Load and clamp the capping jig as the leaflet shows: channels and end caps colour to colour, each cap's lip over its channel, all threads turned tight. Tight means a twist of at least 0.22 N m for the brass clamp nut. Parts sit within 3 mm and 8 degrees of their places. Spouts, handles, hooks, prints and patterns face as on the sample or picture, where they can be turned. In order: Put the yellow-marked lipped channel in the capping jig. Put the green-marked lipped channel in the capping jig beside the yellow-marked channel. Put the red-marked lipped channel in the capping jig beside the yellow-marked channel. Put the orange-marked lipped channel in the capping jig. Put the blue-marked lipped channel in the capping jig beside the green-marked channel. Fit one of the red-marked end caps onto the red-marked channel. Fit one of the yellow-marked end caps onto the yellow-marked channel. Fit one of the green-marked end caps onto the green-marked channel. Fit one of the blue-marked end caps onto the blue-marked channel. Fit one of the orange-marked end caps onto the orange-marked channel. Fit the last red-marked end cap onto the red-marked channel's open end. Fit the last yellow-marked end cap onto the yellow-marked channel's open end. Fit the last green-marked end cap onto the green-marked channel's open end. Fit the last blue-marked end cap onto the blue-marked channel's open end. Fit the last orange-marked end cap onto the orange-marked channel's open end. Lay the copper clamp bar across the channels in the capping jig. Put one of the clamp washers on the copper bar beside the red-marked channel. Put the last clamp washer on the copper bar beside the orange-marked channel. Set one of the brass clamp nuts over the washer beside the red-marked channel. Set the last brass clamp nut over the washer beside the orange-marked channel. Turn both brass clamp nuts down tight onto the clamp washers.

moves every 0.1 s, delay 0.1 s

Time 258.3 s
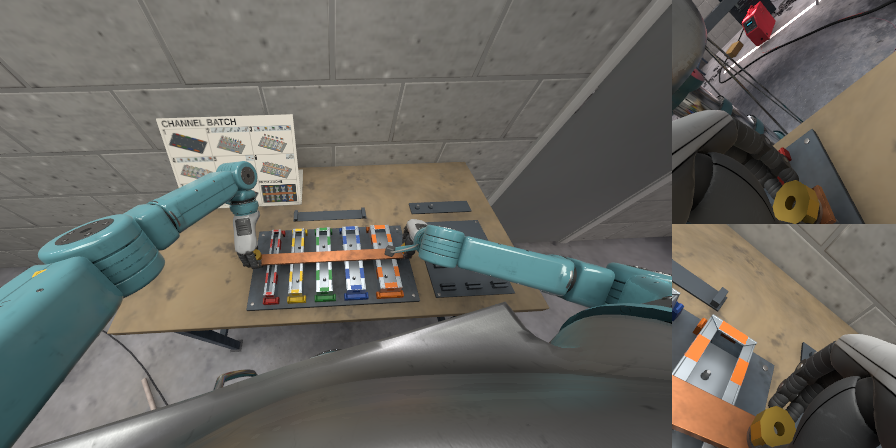C556 R549640327500600500510500599032t516521624i521567625m504568626e614579273 L443639320500600500471500596033t515479625i521431625m504432626e422568282 E485555

R500500498499447501500t499497500 L500500500500448500500t500501500i500496500
R500500498499454501500t501500500 L500500500500455499500
R501499498500459501500t500502500e505472513 L500500500500460499500t500499500e466507472
R501499500500464501500 L500500500500464500500
R501499501500468501500t500501500 L500500500500467500500
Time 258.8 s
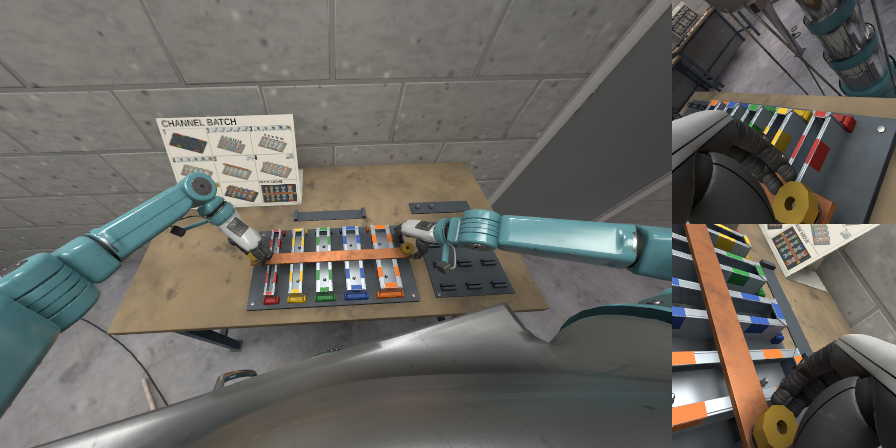C556 R549640326501600499430501571040t515519624i521573625m504574626e623559277 L443639320500600500407500538039t515481625i521426625m504426626e401572269 E485555

R501499500500470501500 L501500500500469500500
R501499500500470500500 L501500500500469500500
R500500499500467500500 L500500500500467500500
R499500499500464501500 L499500500501464499500e481498477
R499499500500462501500 L500501500501461499500
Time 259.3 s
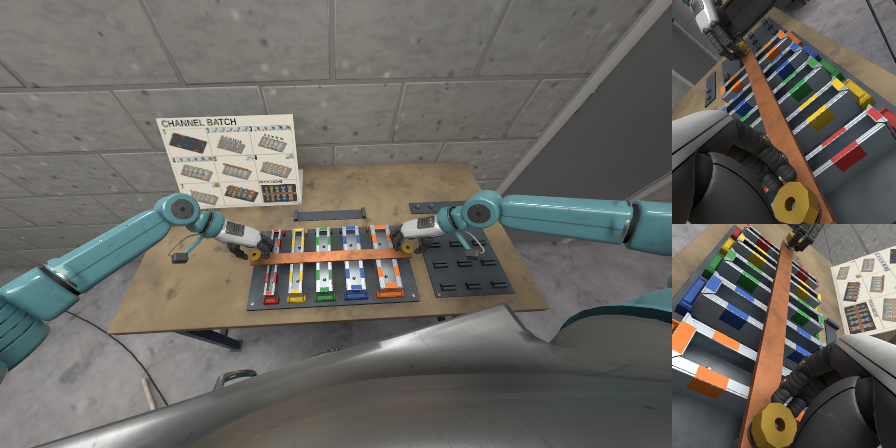C556 R550640326501600500403501522039t515520624i521573625m504574626e621557283 L443639320499600499402499480039t515480625i521426625m504426626e390574256 E485555

R500499499500459500500 L501500500500459500500e492511474
R500499500500457500500 L501500500500456500500
R500500500500455500500 L500500500500453500500
R501501500500452500500 L500500501500451500500e513528481
R501501500500449499500 L499500502500448500500
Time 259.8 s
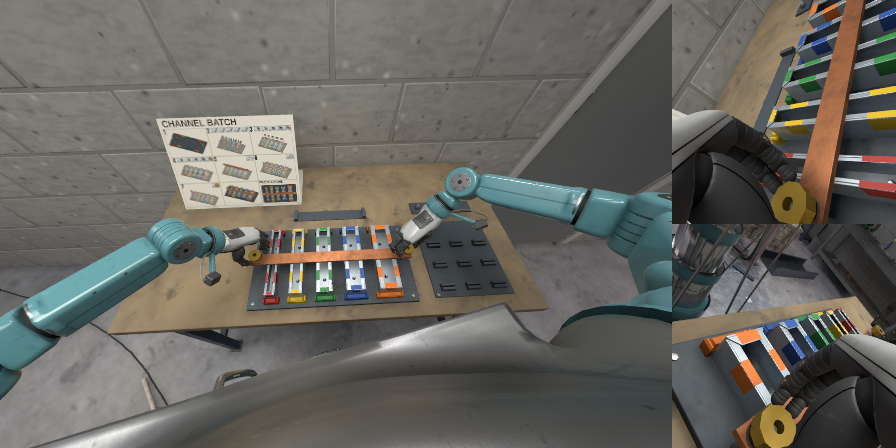C556 R550639326500600500413500451039t515520624i521573625m504574626e611564292 L443639320499600499442499418039t515480625i521426625m504426626e386580244 E485555

R501500500500446499500 L499500502501444500500
R501500500500444499500e466502527 L499500502501441501500
R502501500500443499500 L499500501500440501500
R502500501500442499500 L499500500500441501500e553524516
R501500501500442499500 L499501499500445501500
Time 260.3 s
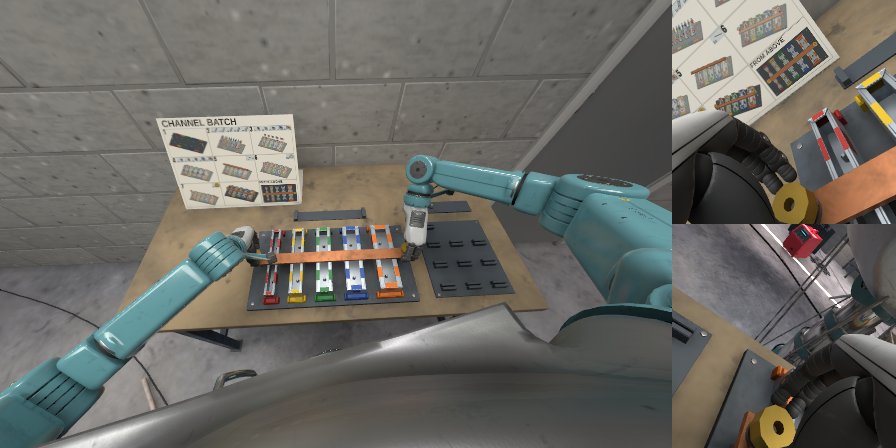C556 R550639326499600500491500400039t515520624i521573625m504574626e595567305 L443639321501600500537500407039t515480625i521426625m504426626e404597242 E485555

R500500501501446500500e481494513 L500501499499454501500
R500501501501456500500e488488512 L501501499499474501500
R500500501500469500500e492486511 L501500499499491501500
R500500500500485499500
L500500500
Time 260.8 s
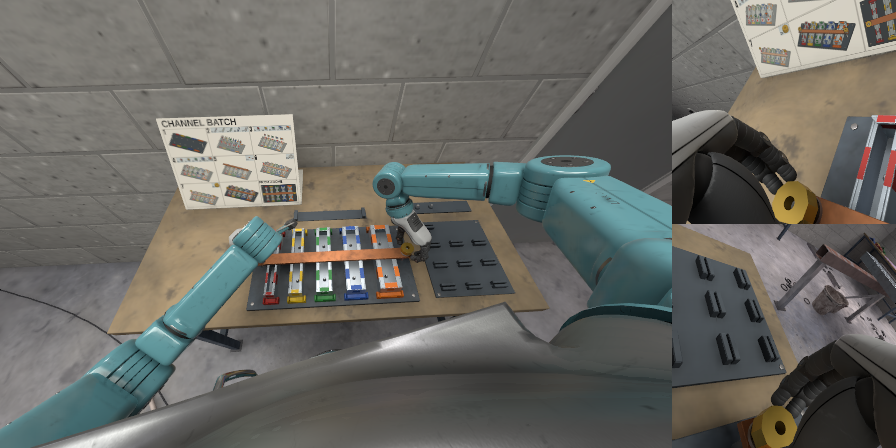C556 R550639326500600500569500428039t515520624i521573625m504574626e586563312 L443639320500600500585500447039t515480625i521426625m504426626e421602248 E485555

R500500500500500500500
hold
Rt500501500i500499500m500498500 Lt500498500i500501500m500502500
Rt500505500i500495500m500494500 Lt500494500i500505500m500506500
hold
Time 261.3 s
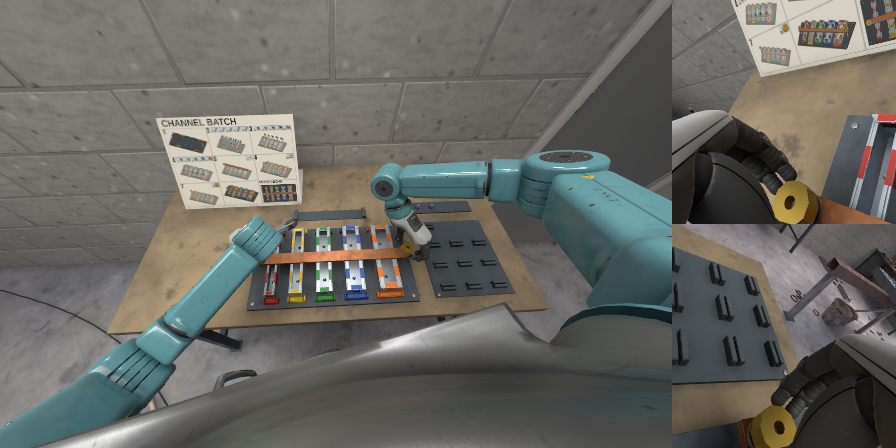C556 R550639326500600500572500431038t515520624i521573625m504573626e586563312 L443639320500600500585500447038t515480625i521427625m504427626e421602248 E485555

R500501500500501500500t500505500i500495500m500494500 Lt500495500i500505500m500506500
Rt500499500i500495500m500494500 L500500500500501500500t500500499i500505500m500506500
R500500499500502500500i500495500m500494500 L500500500500503500500t500498500i500501500m500501500
R501500499500505500500t501507499i499496499m500497499 L500501500500505500500t501487497i499506498m500503498
R500500500500521500500t502519495i499492497m500496497 L501501500500520500500t502476494i499512496m500506497
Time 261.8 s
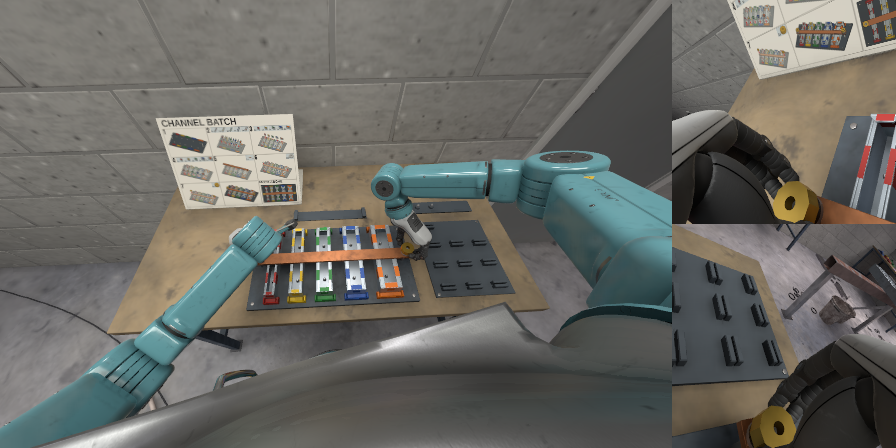C556 R550639326500600500570500429030t515521625i522566626m504565626e586563312 L443639320500600500583500445030t515477625i522431626m504433626e421602248 E485555

R499501500500541500500t503529491i499487495m501494496 L500501501500541500500t502472491i499516495m500509496e459490485
R499500499500554500500t503528491i499485495m501493496 L500500501500555500500
R500500499500558500500m501491497 L500500500500560500500
R500500499500558500500t503526492i499484495e529498484 L500500500500560499500e448468490
R500500499500558500500 L500500500500560499500
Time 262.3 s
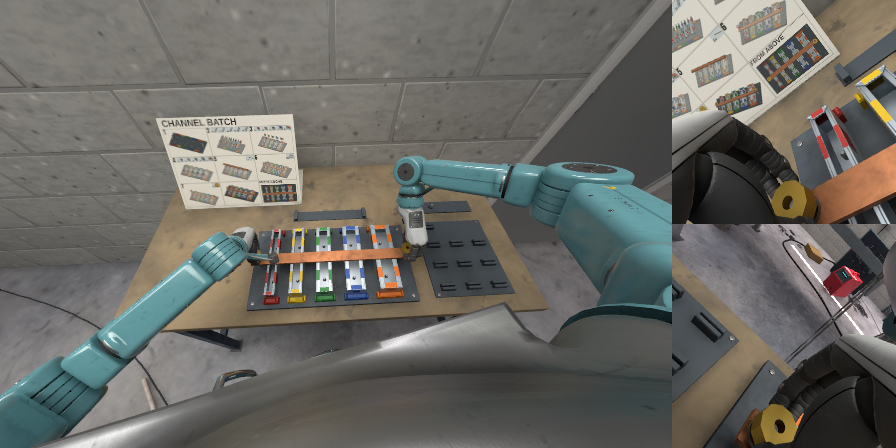C556 R550639326500600500497500400027t515525624i521566625m504566625e592565308 L443639320499600499517499401026t516474624i521433625m503433625e402596241 E485555

R499500499500555500500 L500500500500556499500
R499500499500551501500 L500500500500551499500
R499500500500547501500 L500500500500548499500
R500500500500545500500e528488477 L500500500500546499500
R500500500500543500500 L500500501500545499500
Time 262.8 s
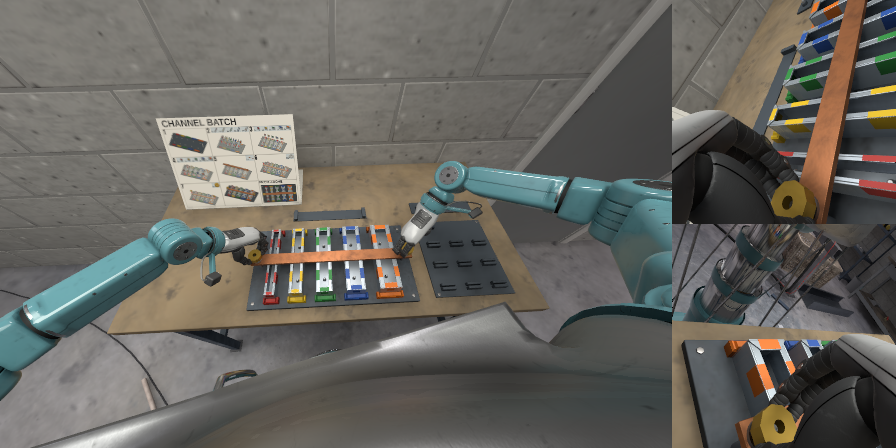C556 R550639326500600500418500442027t515524624i521566625m504566625e608562297 L443639320499600500430499428026t516474624i521433625m503433625e386579245 E485555

R499500500500543500500 L500500501500545499500
R500500500500544500500 L501500500500545500500
R500501500500544500500 L501500500500545500500t500474491
R500501501501539500500 L501500500500540500500
R500500500501533500500 L501500500499534500500e522494527
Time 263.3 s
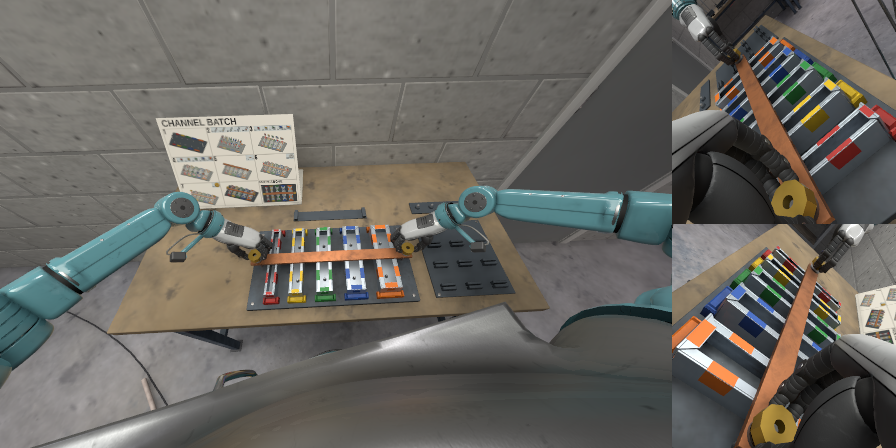C556 R550639326501600500401501517027t515525624i521566625m504566625e620555286 L443639320500600500400500499026t516474624i521433625m503433625e391574258 E485555

R500500500500529501500 L501500500499530500500
R500501500499528501500 L501500500499530500500
R500500500499530500500e503511487 L501500500500532500500
R500500500500533500500 L501500500500534500500
R500500501500535500500e500523484 L502500500500535501500t499475491m501509497
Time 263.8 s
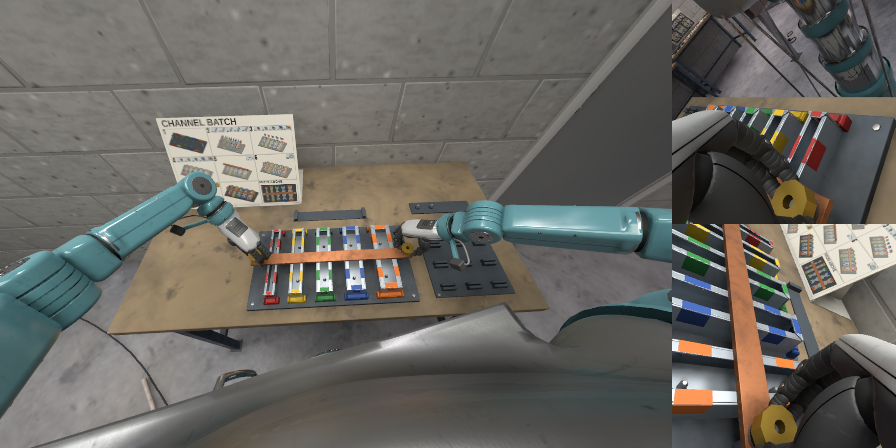C556 R550640326500600499424501564027t514525624i521566625m504566625e623555280 L443640320501600500415501552026t516474624i521433625m503433625e403572270 E485555

R500501501500540500500 L502500499500539501500e534489524
R500500501500549500500 L501500499500549501500
R500500502501556499500 L501500500500556501500
R501500502501559499500 L501500500499559501500
R501500501500554500500 L501499500499549501500
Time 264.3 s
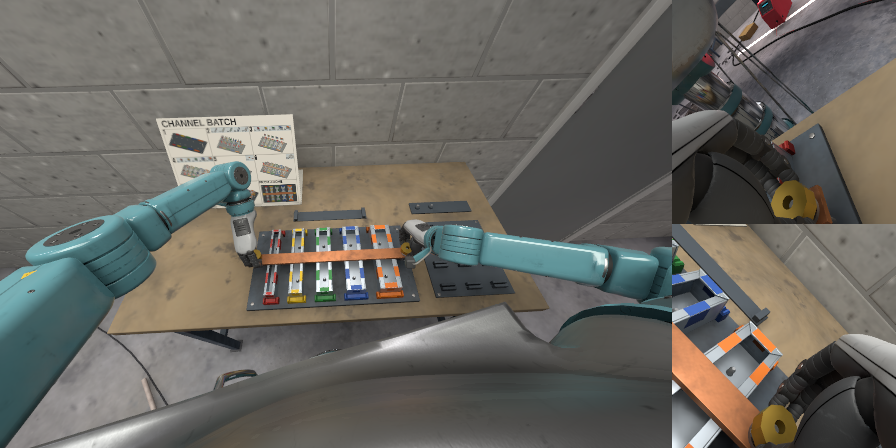C556 R549640326500600500496500600027t514524624i521566625m504566625e618571274 L442640320501600501480499598026t515475624i521433625m504434625e421567282 E485555

R501500501500543500500 L501499499499527501500
R501500500500529499500
R500500500500514499500
R500500500499505499500
hold
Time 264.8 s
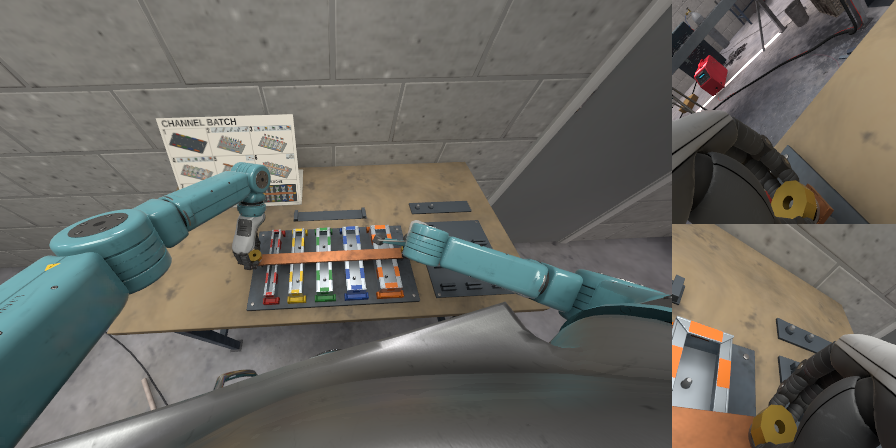C556 R550640326499600500548500588027t514524624i521566625m504566625e605589273 L442640320500600500514500599026t515475624i521433625m504433625e427566284 E485555

hold
R501500500500499500500t504522494i500488496m500493497 Lt499479494i499512497m501507498
R501500500500497500500t501508498i500495499m500497499 L501499499500498500500t499492498i500504499m500503499
R500500500500493500500t500499500i500501500m500501500 L501499499500494500500t500501500i500499500m500499500
R500500500500487500500t499499500 L501500499500487501500t500501500i500499500
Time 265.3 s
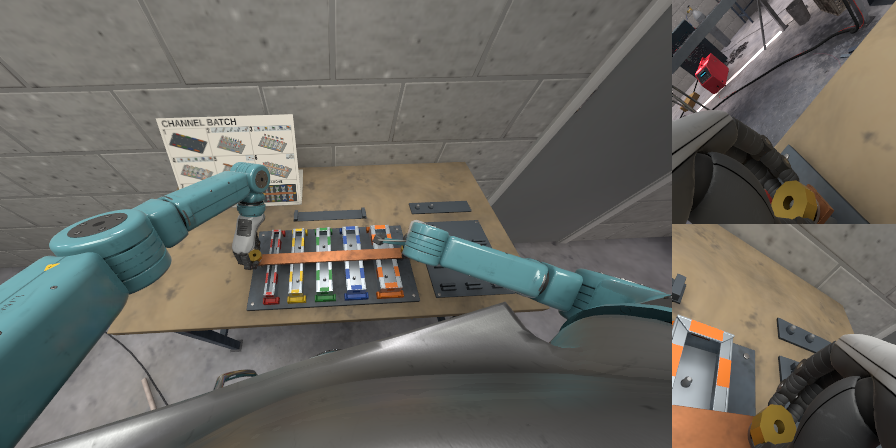C556 R550640327500600500546500589028t515523624i522566625m504566625e605589273 L442640320501600500512500599027t515476624i521433625m504433625e427566284 E485555

R500500500500470500500t499499500i500502500m500502500e526471502 L501500499500469501500t500501500i500498500m500498500e489501497
R499500500500453500500t499499500i500502500m500503500 L501500499500452500500t500501500i500498500m500498500
R499500499500445500500t500496500i500505500m500507500 L500500500500443500500t501503500i500496500m500495500
R499500498499444500500i500505500 L500500499500442500500t501504500m500495500e452509477
R500500498499447501500 L500500499500445500500
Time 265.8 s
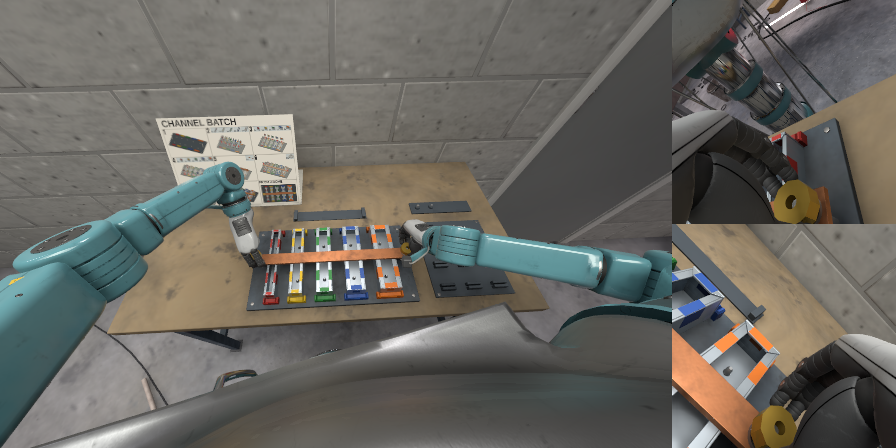C556 R549640326501600500479500598037t514520624i521571625m504571625e618573274 L443640320500600500444500583036t515480624i522429625m504429625e418568280 E485555

R501500499499452501500t501500500 L500500500500450500500t500501500
R501500500500458501500t501501500e503473515 L500500500500457499500t500499500
R500499501500465501500 L500500500500464499500
R501499501500470501500t500501500e497485515 L500500500500469499500i500499500
R501500500500472500500 L500500500500471500500
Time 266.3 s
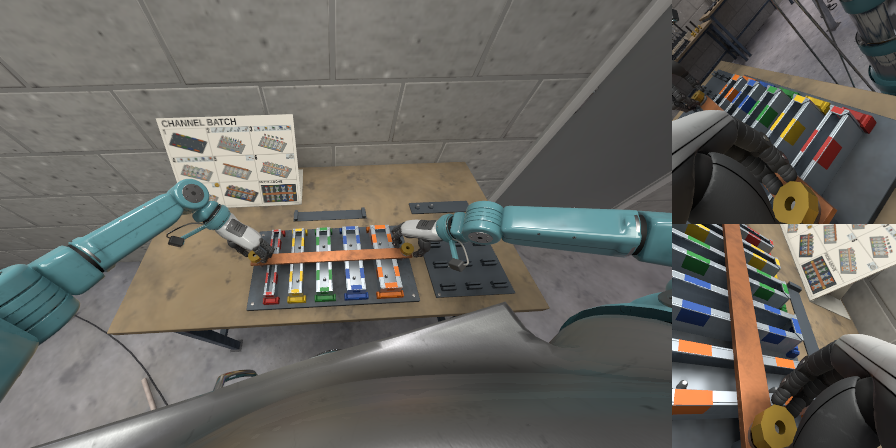C556 R549640326500600500417501556040t515519624i521574625m504574625e623556279 L443639320500600500402500519039t516480624i522427625m504426625e397572266 E485555

R501500501500472500500e494496513 L500500500500470500500
R500501499499469500500 L500500500500468500500e480498479
R499500499500466501500 L500500500500467500500
R499499499500465501500 L500500500500465500500
R499499499500461501500 L501500500500461499500e491511474
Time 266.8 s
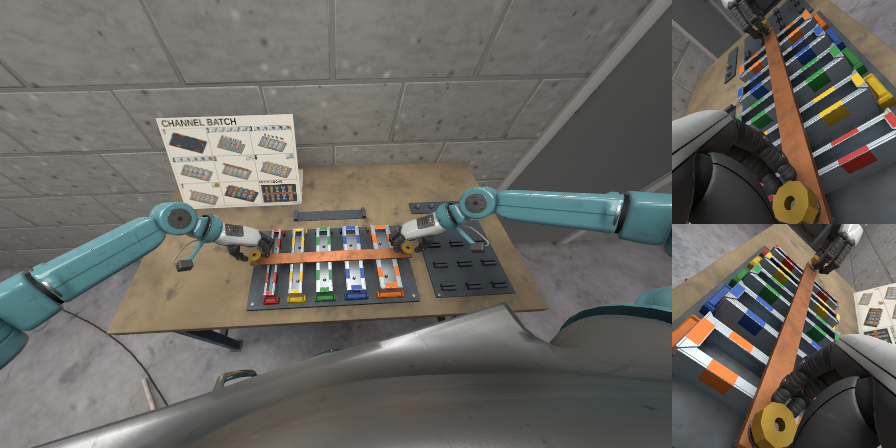C556 R550640326500600500400500504040t515519624i521574625m504574625e620555286 L443639320499600500407499463039t516480624i522426625m504426625e387572255 E485555

R500499499500457500500 L501501500500456499500e500526469
R500500500500454500500 L500501500500452500500
R501500500500452500500e472510527 L499500501500450501500e513530477
R501500500500450500500 L499499502501448501500
R501500500500447499500 L499500502501444501500
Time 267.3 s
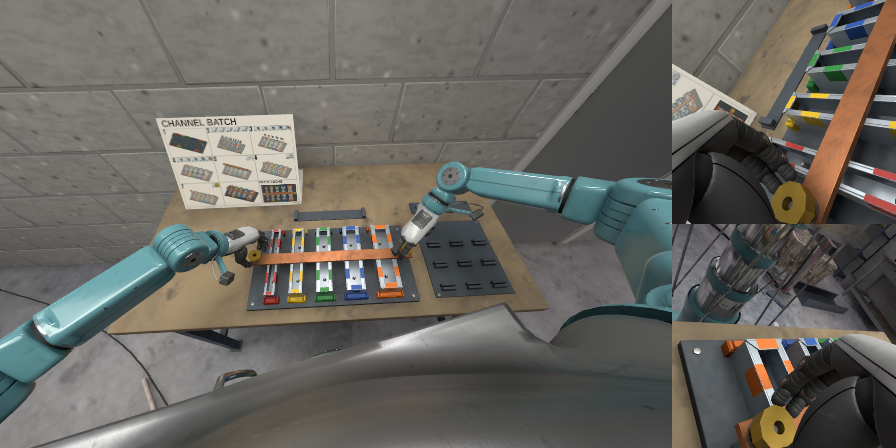C556 R550639326499600500427499431040t515519624i521574625m504574625e609562296 L443639320500600499463499407039t516480624i522426625m504426625e388583242 E485555

R501501500500444499500 L499500501501442500500
R501501501501442499500e466502524 L499500501500440500500
R501501501501442499500 L499501500500441501500
R501500501501442499500 L499501500499447501500e551517519
R501500501500445499500 L500500499499456501500
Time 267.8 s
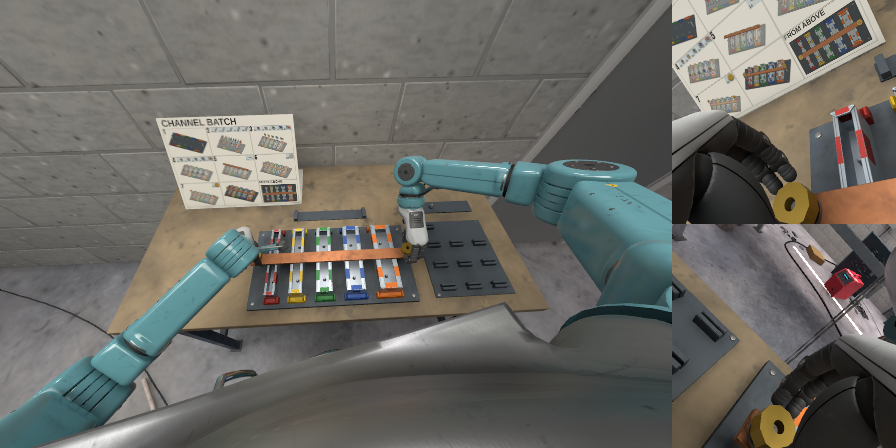C556 R550639326499600500520500402040t515519624i521574625m504574625e592564308 L443639321501600501560500420039t516480624i522426625m504426625e409600242 E485555

R500500501500456499500 L501500499499474501500
R500500500500468500500
R500501499500483500500
hold
hold
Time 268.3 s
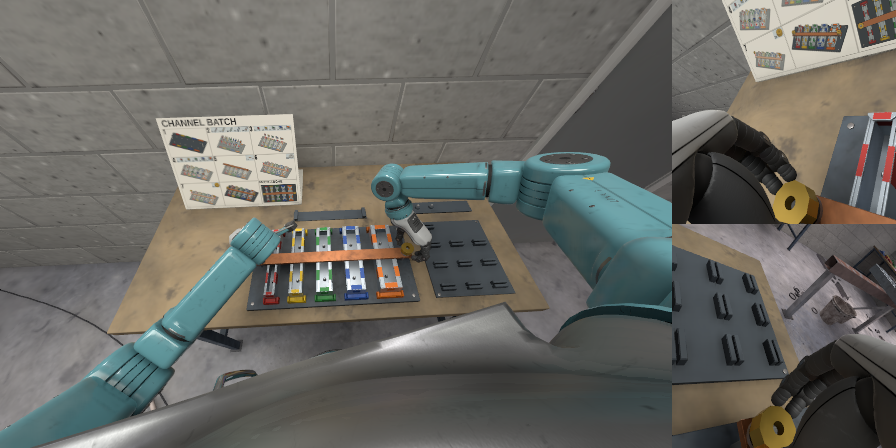C556 R550639326500600500572500430040t515519624i521574625m504574625e586563312 L443639320500600500582500443039t516480624i522426625m504426625e421602247 E485555

Rm500499500 Lm500501500
Rt500505500i500496500m500495500 Lt500495500i500505500m500505500
hold
R500500500500501500500t500505500i500496500m500495500 Lm500505500
Rt500499500i500496500m500495500 L500500500500501500500t499501500i500505500m500505500
R500500500500503500500i500496500m500495500 L500500500500503500500m500505500
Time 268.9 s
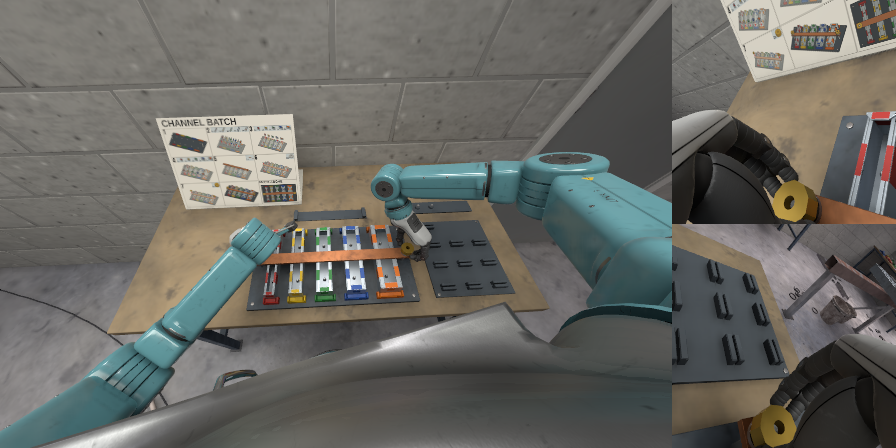C556 R550639326500600500571500430033t515522625i521570625m504569625e586563312 L443639320500600500582500443031t516477624i522430625m504431625e421602247 E485555

R500500500500508500500i500496500m500495500 L500500500500509500500t500499500i499500500m500501500
R500500500500527500500t500505499i500498499m500498499 L500501500500527500500t501488498i499505499m500503499
R500500500500546500500t501515497i499493498m500495498e512501494 L501501500500547500500t502479494i499512496m501506497e453487484
R499500500500556500500t502524494i499487496m500492497 L500501500500557500500t501477494i500514496m501508497
R499500499500558500500t503526492i499485495m500491496 L499500500500559500500t500477493i500514495m501509496
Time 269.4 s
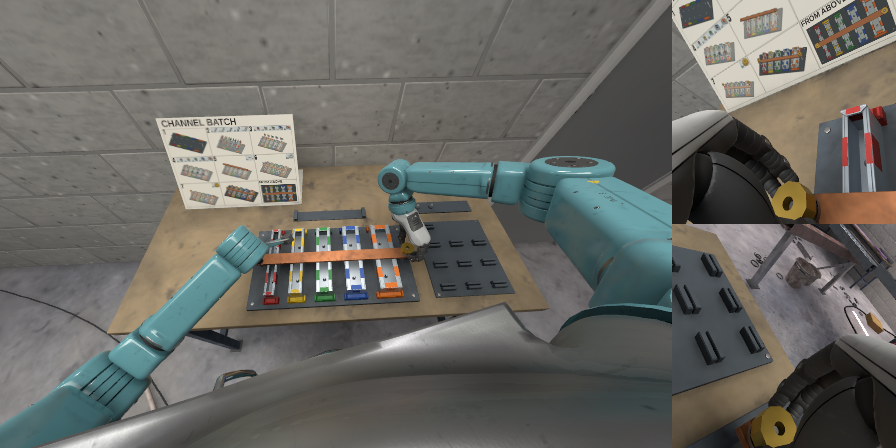C556 R550640326500600500541500409029t515523624i521567625m504566626e588564310 L443639321500600500556500417027t517475624i521433625m504433626e411600243 E485555

R499500499500558500500t502525492i499484495m501489496 L500500499500559499500t500476493i499514496
R499500500500557500500t502525492e532496479 L500500499500559499500e458462504
R499500500500553500500t501518495i499489497m501492497 L499500500500555499500
R499500500500549500500 L499500500500550499500
R499500500500546500500 L500500500500548499500e488469524
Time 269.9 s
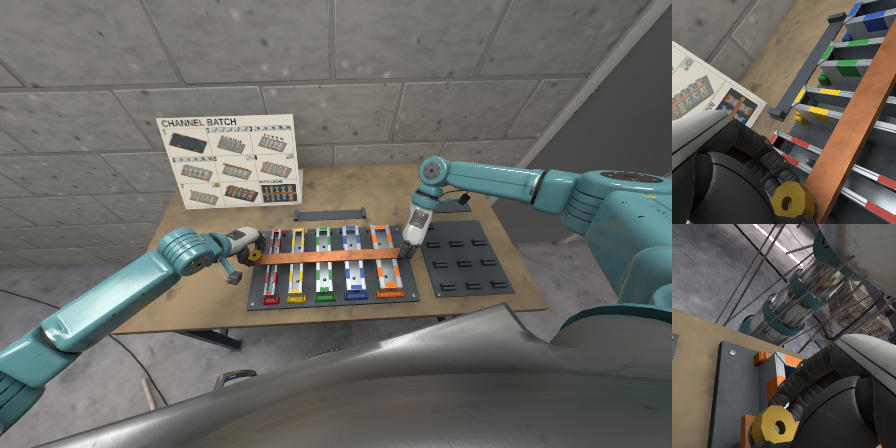C556 R550640326500600500444500417027t516525624i521566625m504566625e603563301 L444640320499600499456499410026t516474624i521434625m504433625e388584242 E485555

R499500501500546500500 L499500500500548499500e495469531
R499500501501546500500 L499500501500547500500
R500500501501545500500 L499500501500546500500
R500501501500545500500t501520495i499488497m500491497 L500500501500546499500
R500501501500542500500t501524493i499485496m500490497 L500500501500543499500t499477492
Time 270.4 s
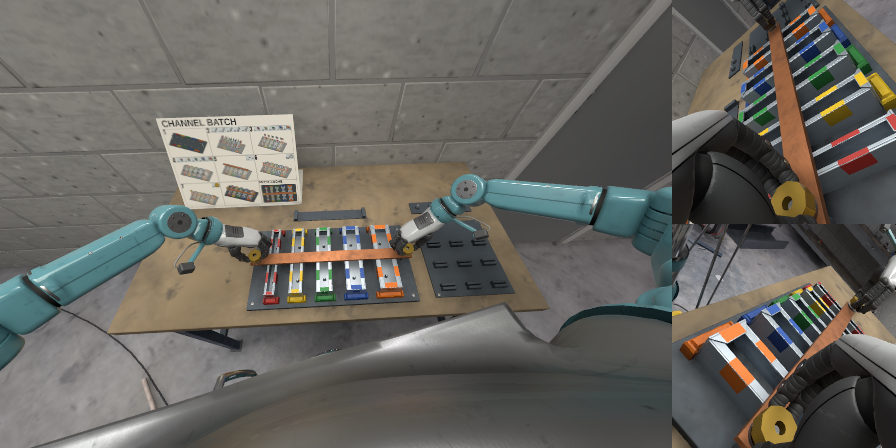C556 R550640326501600500401501486027t515524624i521566625m504566625e617558289 L443640320499600500404499473025t517474624i521434625m504433625e388573256 E485555

R501500501500536500500t501525492i499484495m500490496 L500499501500537500500
R501500501500530501500 L501499501500532500500
R500501501500528500500m501489496 L501500501499530500500
R500501501500529500500e504508488 L501499501500530501500e525492524
R500500501500532500500t501520495i499488496m501491497 L501499501500532501500
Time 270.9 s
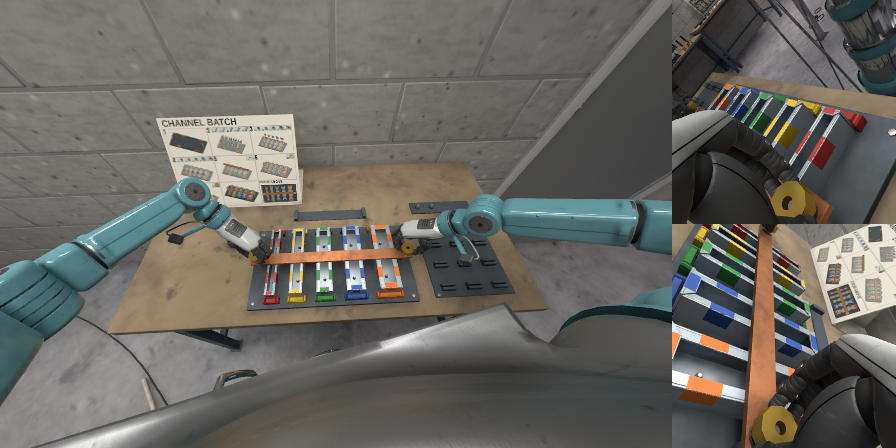C556 R549640326500600500411500546026t515525624i521566625m504566625e622554282 L443640320501600500407501536025t517474624i521434625m504433625e400572268 E485555

R501500501500534500500t501517495i499490497m500492497e501520484 L501500500500534500500
R501501501500536500500t502520495i499488497m500491497 L501500500500536500500t497477492i500514495
R501501501500544500500t502522494i499487496 L501500500500544501500
R501500502500552499500t502524493i499485495m501490496 L502500500500553501500
R502500502501557499500t502525492i499484495m501489496 L502499500499555501500
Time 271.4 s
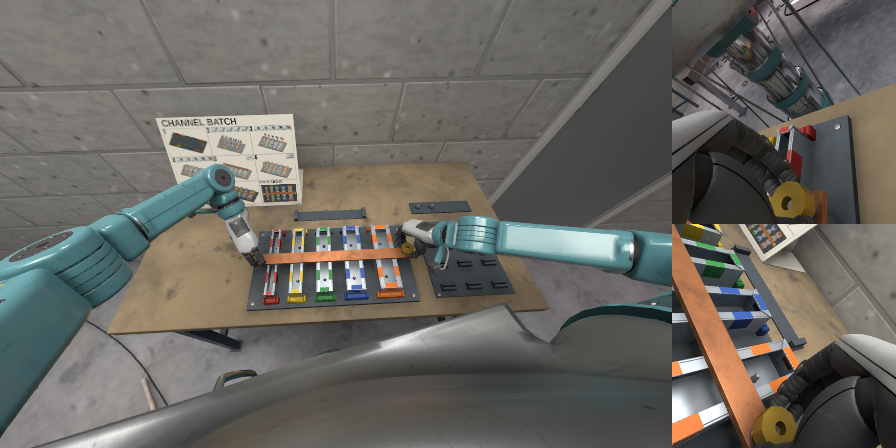C556 R549640326500600499456501590027t515525624i521566625m504566626e622564275 L442640320501600501447500585025t516474624i522434625m504433625e415568279 E485555

R502500501501557499500 L502499500499550501500e528492511
R502500500500549500500 L502499500499533501500
R502500500500536500500
R501500499500520499500t502523493i500487496m500491497 L502499499500503500500
R501500499t501518495i500490497m500493497
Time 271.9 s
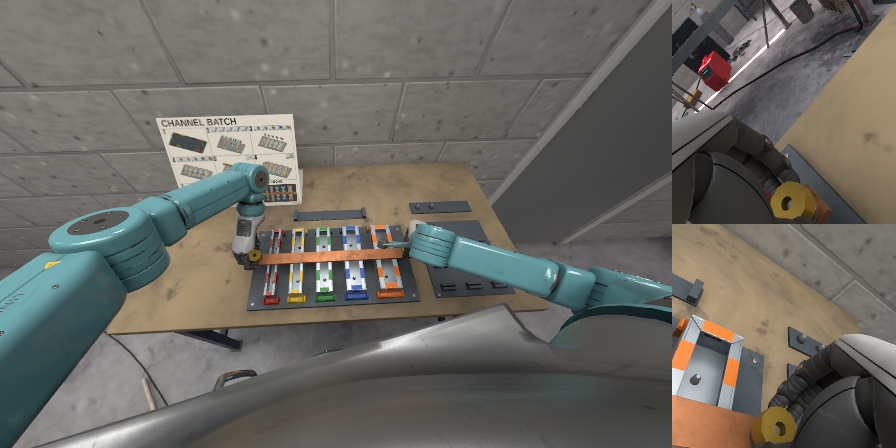C556 R550640327499600500542500591026t515524624i521565625m504566626e607587273 L442640320500600500512500599026t515474624i522434625m504433625e427565284 E485555

hold
hold
R502500499t500510498i499494499m500496499 L502499499500499501500t500487497i499507498m500505499
R503500499500497500500t500501500i500499500m500499500 L502499499500497501500t500499500i500501500m500501500
R503500499500493500500t500499500i500501500m500501500 L502499499500494500500t500501500i500499500m500499500
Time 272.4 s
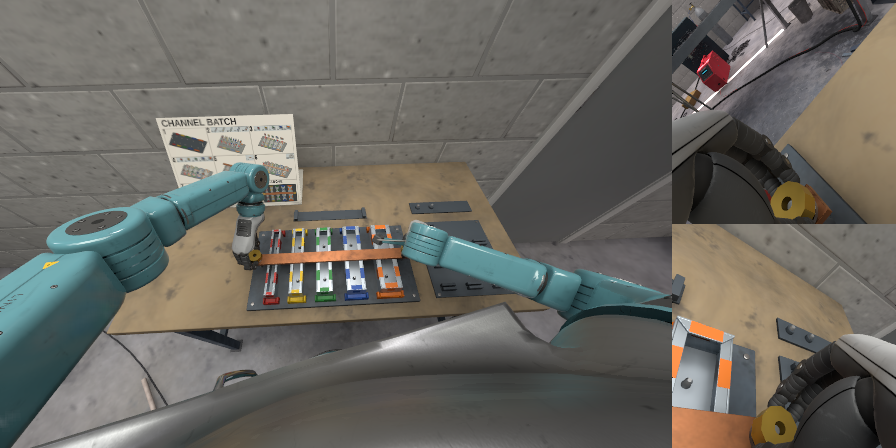C556 R550640327500600500548500588028t515524624i522566625m504566626e605589273 L442640320500600500512500599026t515475624i522434625m504433625e427565284 E485555

R502500499499487500500t500499500i500501500m500502500 L502499499500487500500t500501500i500499500m500498500
R501501499499469500500t499499500i500502500m500503500 L502500499500470501500t500501500i500498500
R501501500500451500500t499498500i500502500m500503500e538451502 L502500499500453501500t500502500i500498500m500497500
R501500500500442500500t498496500i500506500m500506500 L501500499500445500500t500503500i500497500m500497500
R499499499499441500500 L500500499500444500500t500503500
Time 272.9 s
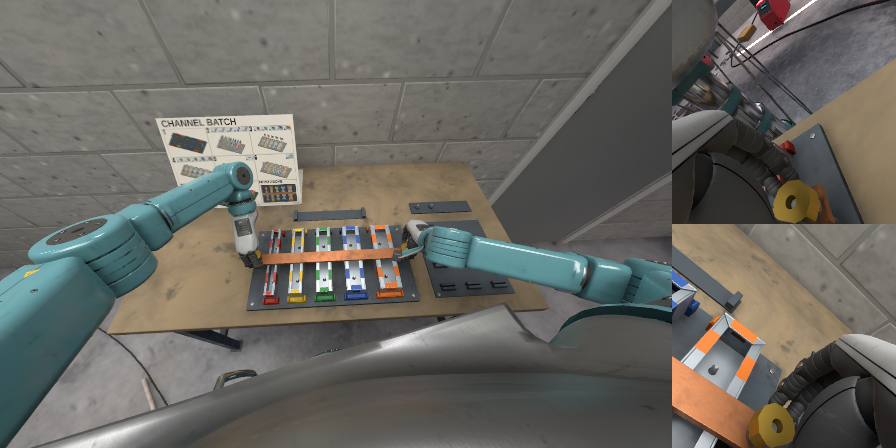C556 R550640327500600500498500600034t516520625i522569626m504570626e614578273 L443640320500600501462499592033t515479624i522431625m504430625e421567282 E485555

R499500498499447501500t500499500i499504500 L499500499499450500500t500502500i500499500e456508475
R499499499500455501500t500501500 L500500500499457499500t500501500i500499500m500499500
R500499500500459501500 L500500500500462499500t500499500i499499500m500499500
R500499501500464501500 L500500500500466500500t500499500i499498500m500499500
R500499501500469501500 L500500500500469500500m500499500
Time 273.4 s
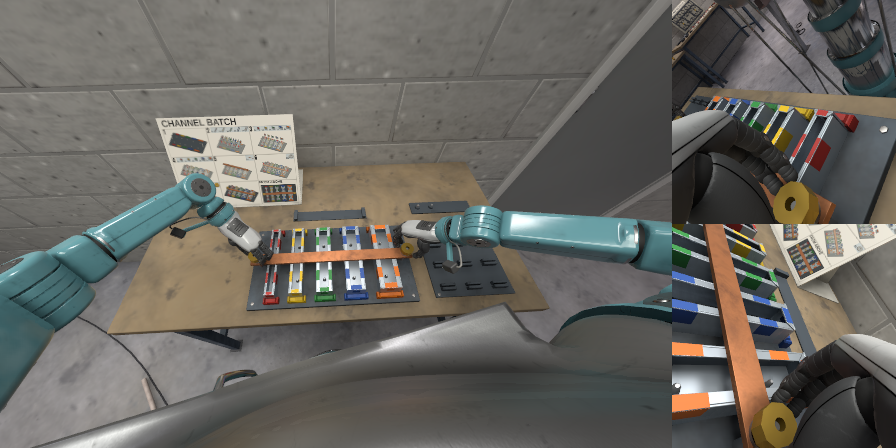C556 R550640326501600500423501564040t515519625i521573626m504574626e623559277 L443640320500600500407500536038t515480624i522428625m504427626e401571270 E485555

R500500500500470501500 L501500500500471499500e478501478
R500500500500469501500 L500500500501471500500
R499500500500466500500 L500500500500467500500
R498499499500461500500 L500501500500463500500
R498499499500459501500e484512518 L499501500500461500500
